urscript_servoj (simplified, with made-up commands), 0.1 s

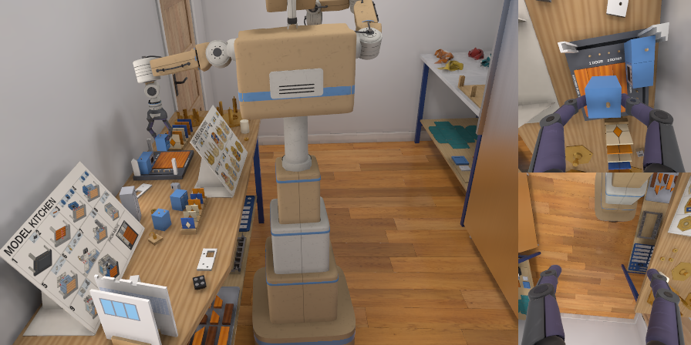R joints 115 10 -101 90 -84 25 79, 392 -120 398, 0 0 -100, 0 100 0, 126, tips 0 -74 146, 0 74 147. L joints -22 82 5 83 -72 -6 -20, 222 621 171, 0 1 -100, 18 98 1, 42, tips 0 28 146, 0 -30 146. Torso joints 752. Base. Camera -1584 105 959, 87 3 -49, 0 -100 -7
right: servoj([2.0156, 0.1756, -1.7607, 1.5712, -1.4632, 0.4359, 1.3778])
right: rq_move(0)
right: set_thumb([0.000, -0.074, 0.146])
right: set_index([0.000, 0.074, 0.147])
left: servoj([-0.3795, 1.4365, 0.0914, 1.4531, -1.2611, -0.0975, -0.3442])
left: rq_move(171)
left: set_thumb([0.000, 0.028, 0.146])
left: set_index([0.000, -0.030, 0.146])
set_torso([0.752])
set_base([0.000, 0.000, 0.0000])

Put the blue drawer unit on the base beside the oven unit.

right: servoj([2.0156, 0.1756, -1.7601, 1.5733, -1.4634, 0.4358, 1.3796])
left: servoj([-0.3852, 1.4364, 0.0979, 1.4533, -1.2610, -0.0972, -0.3447])
left: rq_move(201)
left: set_thumb([0.000, 0.007, 0.139])
left: set_index([0.000, 0.003, 0.134])
set_base([0.027, 0.003, -0.0288])
